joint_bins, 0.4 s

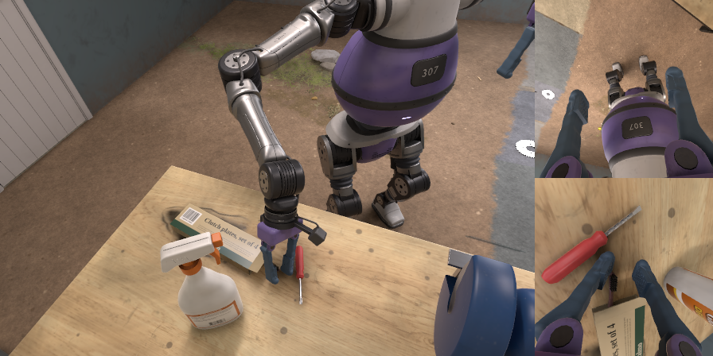R joints 67 72 -73 73 -110 60 -18, 567 -625 25, 40 -21 -89, 33 -87 36, 26. L joints 114 6 -86 80 -68 100 -104, 445 -24 282, 0 0 -100, 0 -100 0, 100. Torso joints 257. Camera 872 -696 666, -65 15 -74, 31 95 -9

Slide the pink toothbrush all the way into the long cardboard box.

120 132 115 166 32 128 192 66 128 128 128 128 128 128 128 255 128
